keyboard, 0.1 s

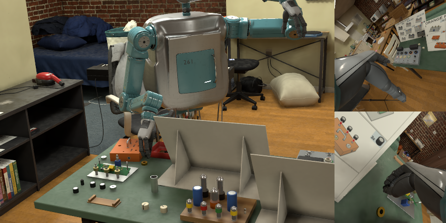R -123 732 1717, -1 100 0, -40 -1 -92, 4, tips 16 36 125, 24 56 126, 6 54 126. L 516 315 1961, 0 100 0, -41 0 91, 96, tips 15 12 123, 21 -106 124, 4 -106 125. Base. Camera 807, -2 31 95, 100 6 0

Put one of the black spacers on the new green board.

R> a12 r9 s4 x4
